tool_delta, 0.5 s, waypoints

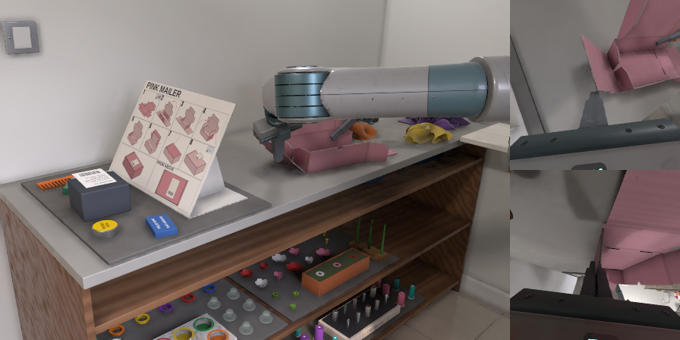R 286 491 1660, -71 55 -44, 51 -4 -86, 2. L 76 464 1352, 6 83 55, 89 -29 35, 0. Base. Camera 1381, 1 35 94, 100 -2 0

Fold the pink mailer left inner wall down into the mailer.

R500506509497500498498 L513560447514522502501 B500500500
